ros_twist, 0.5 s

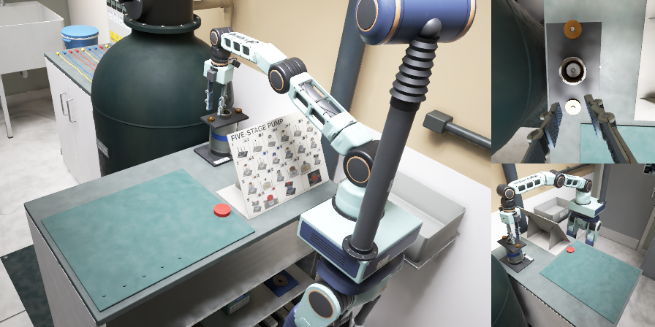R 741 -23 230, 8 0 -100, -96 -27 -7, 42. Base. Camera -464 911 974, 61 -57 -55, -64 -76 8

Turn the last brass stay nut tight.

twist: {linear: {x: 0.006, y: 0.024, z: -0.060}, angular: {x: -0.01, y: 0.00, z: 0.13}}
gripper: {position: 0.042}
cmd_vel: {linear: {x: 0.000, y: 0.000}, angular: {z: 0.000}}
